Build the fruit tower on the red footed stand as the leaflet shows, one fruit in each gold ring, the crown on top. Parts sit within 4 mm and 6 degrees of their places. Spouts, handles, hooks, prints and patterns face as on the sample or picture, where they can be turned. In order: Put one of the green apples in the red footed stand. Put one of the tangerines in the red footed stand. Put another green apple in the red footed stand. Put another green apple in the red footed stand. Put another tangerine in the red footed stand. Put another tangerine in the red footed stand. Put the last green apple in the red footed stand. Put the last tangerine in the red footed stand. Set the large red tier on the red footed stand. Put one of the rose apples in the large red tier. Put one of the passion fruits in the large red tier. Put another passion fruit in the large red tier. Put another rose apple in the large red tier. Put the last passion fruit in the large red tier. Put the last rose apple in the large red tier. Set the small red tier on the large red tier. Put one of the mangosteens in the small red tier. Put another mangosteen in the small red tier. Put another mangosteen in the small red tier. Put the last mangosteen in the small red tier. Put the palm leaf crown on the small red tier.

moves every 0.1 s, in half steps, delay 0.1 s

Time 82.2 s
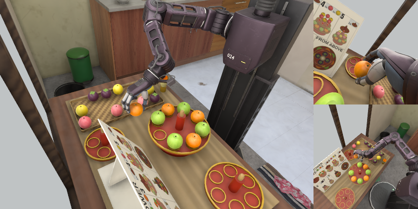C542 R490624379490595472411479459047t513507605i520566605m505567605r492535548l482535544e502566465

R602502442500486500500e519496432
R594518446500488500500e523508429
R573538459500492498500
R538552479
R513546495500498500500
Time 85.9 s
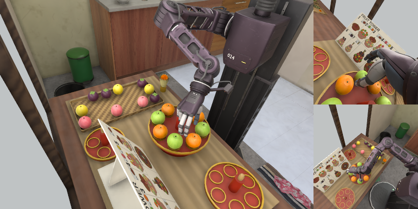C542 R537619354502598482440487421063t513501605i520577606m505577605r492534555l482533550e515559437

R577498442511460502500e543498447
R577500442509460504500e547502446
R579502441509460504500e547520446
R581506441510460506500e547546446
R584510438510460506500e553572443
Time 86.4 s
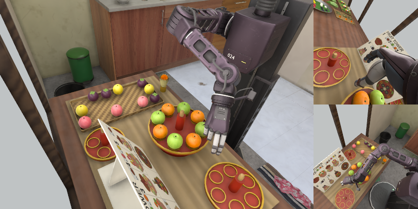C542 R555618339504600492470494405063t513501605i520577606m505577605r492534555l482533550e526560424

R586522435508460506500e566580440
R584536436506464507500e579578441
R569550450505472505500e576570456
R544558469503482503500e553560474
R518550488500492502500e525544492
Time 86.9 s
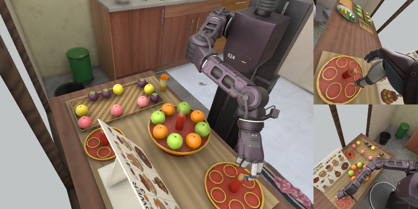C542 R574626325501600500499500400063t513501605i520577606m505577605r492534555l482533550e543577410

R504526499498496502500
hold
R500500502
hold
R500502500t500504500i500495500m500494500
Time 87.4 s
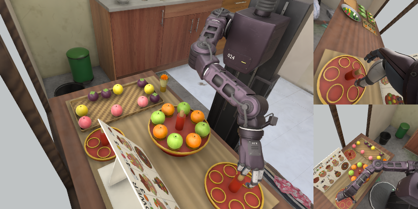C542 R575631324500600500502500400063t513501605i520577606m505577605r492534555l482533550e546583409

R500516502t500510500i500490500m500490500
R500534502500502500500m500495500
R500548502t500503500i500496500m500495500
R500554500t500502500i500498500m500497500e511548504
R500550502t500502500i500498500m500498500
